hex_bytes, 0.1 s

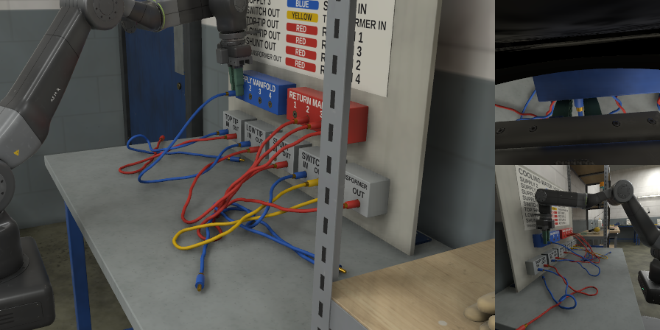R -23 285 1481, 9 100 3, 45 -1 -89, 13. Base. Camera 498, 0 31 95, 100 -1 0

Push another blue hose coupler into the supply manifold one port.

7F580B7F3800800800FF2800801803
